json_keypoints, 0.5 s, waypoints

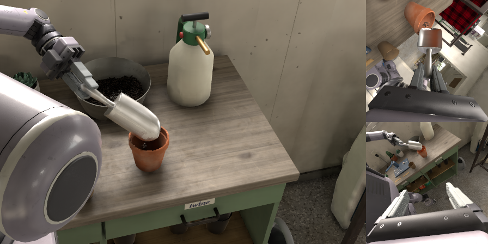R 338 -87 1157, 3 76 -65, 92 -28 -28, 94. L 262 537 1018, 45 -81 -38, 59 -5 81, 21. Camera 157 -379 1783, 26 68 -69, 95 -30 6
{"right": {"points": [333.7, -177.6, 1235.0, 285.2, -70.7, 1172.6, 389.9, -102.7, 1140.8]}, "left": {"points": [208.1, 634.3, 1064.1, 273.9, 536.0, 1035.1, 249.5, 538.3, 1001.7]}}

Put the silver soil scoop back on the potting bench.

{"right": {"points": [333.5, -177.8, 1235.0, 285.1, -70.9, 1172.6, 389.8, -102.9, 1140.8]}, "left": {"points": [202.0, 636.0, 1054.0, 268.8, 540.0, 1025.3, 256.3, 538.1, 1009.8]}}
